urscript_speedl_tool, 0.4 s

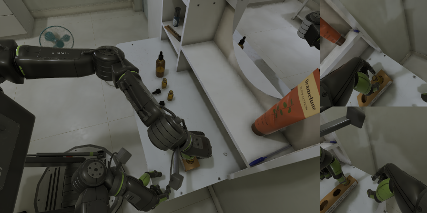R 32 538 49, 58 70 41, 57 0 -82, 17, tips 15 24 124, 15 69 125, 6 43 74, -10 40 66, -22 39 60. L 130 531 123, 0 100 1, -100 0 -4, 15, tips 15 -26 124, 15 -68 125, 6 -43 70, -10 -40 63, -22 -39 56. Base. Camera 594, 4 86 51, 100 -4 0

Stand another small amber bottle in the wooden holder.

speedl(in_tool([0.000, 0.000, 0.000, 0.00, 0.00, 0.00]), a=5) # right
rq_move(209) # right
set_thumb([0.000, 0.000, 0.000]) # right
set_index([0.000, 0.000, 0.000]) # right
set_middle([0.000, 0.000, 0.000]) # right
set_ring([0.000, 0.000, 0.000]) # right
set_little([0.000, 0.000, 0.000]) # right
speedl(in_tool([-0.020, 0.004, -0.045, 0.00, 0.00, 0.00]), a=5) # left
rq_move(217) # left
set_thumb([0.000, 0.000, 0.000]) # left
set_index([0.000, 0.000, 0.000]) # left
set_middle([0.001, 0.002, 0.006]) # left
set_ring([0.000, 0.000, 0.007]) # left
set_little([0.001, 0.001, 0.007]) # left
set_base([0.000, 0.000, 0.000])
